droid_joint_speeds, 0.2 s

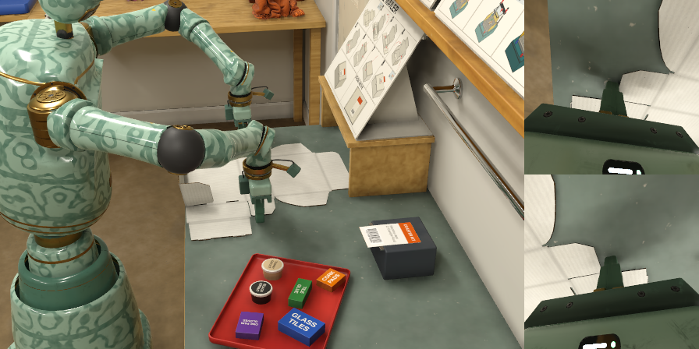R joints 104 42 -112 99 112 -81 80, 517 -221 12, 1 1 -100, -1 -100 -1, 0. L joints 107 35 -116 96 114 -78 80, 526 187 12, 1 0 -100, -2 -100 0, 0. Torso joints 245. Base. Camera 337 -1616 933, 12 86 -50, 99 -15 -3

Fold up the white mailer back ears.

[0.01, -0.07, 0.00, 0.03, 0.00, 0.00, 0.10, 1.00, 0.01, -0.06, 0.00, 0.02, 0.00, 0.00, 0.07, 1.00, -0.001, 0.000, 0.000, 0.00]
